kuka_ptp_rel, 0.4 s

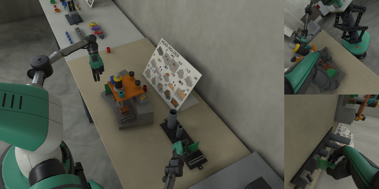R joints 78 45 -95 84 48 -2 -43, 671 -122 74, 88 0 -47, 0 100 0, 17, tips 15 31 125, 24 64 126, 6 63 126, -10 40 66, -21 39 60. L joints 94 76 -88 58 -57 105 67, 418 525 173, 0 1 -100, 18 98 1, 60, tips 15 -9 124, 24 -85 125, 6 -84 125, -10 -40 66, -21 -39 59. Torso joints 242. Base. Camera 184 -558 1168, 31 60 -74, 89 -46 -1

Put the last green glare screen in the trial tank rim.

R: GRIP(0.5)
R: SET_thumb({thumb_x 0.2, thumb_y 6.7, thumb_z 0.1})
R: SET_index({index_x 0.1, index_y -9.4, index_z 0.7})
R: SET_middle({middle_x 0.0, middle_y -7.6, middle_z 0.1})
L: PTP_REL {A1 -0.01, A2 -0.03, A3 0.00, A4 -0.05, A5 0.00, A6 0.01, A7 -0.02}
L: GRIP(59.6)
